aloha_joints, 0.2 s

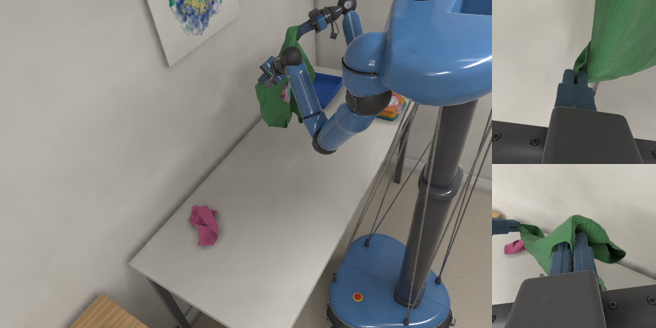R joints 31 26 129 62 -99 -22, 556 -276 1393, 75 56 -34, 59 -80 -1, 6. L joints -32 28 117 -15 -96 -69, 598 -48 1297, 74 -17 -64, -66 -2 -75, 2. Torso joints 842. Base. Camera -182 1037 2086, 49 -55 -68, -83 -54 -16
[-0.564, 0.490, 2.039, -0.256, -1.682, -1.208, 0.02, 0.537, 0.456, 2.260, 1.074, -1.734, -0.391, 0.07, 0.842, 0.000, 0.000, 0.000]

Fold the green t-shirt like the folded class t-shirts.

[-0.565, 0.490, 2.038, -0.256, -1.682, -1.207, 0.00, 0.538, 0.456, 2.259, 1.073, -1.733, -0.391, 0.00, 0.842, 0.000, 0.000, 0.000]
